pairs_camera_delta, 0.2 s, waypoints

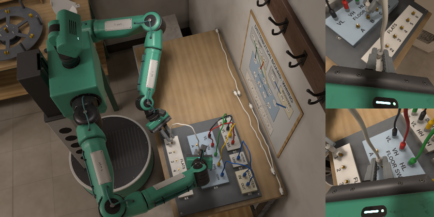R 167 200 1567, 8 -33 94, 100 -1 -9, 14. L 35 138 1612, 57 78 26, -73 62 -28, 14. Base. Camera 1542, -9 -49 -87

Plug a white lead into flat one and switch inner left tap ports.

R: position x=+0 y=+0 z=+0 grip=-14 | L: position x=+0 y=+0 z=+0 grip=-14 | base forward=+0 left=+0 turn_left=+0.0
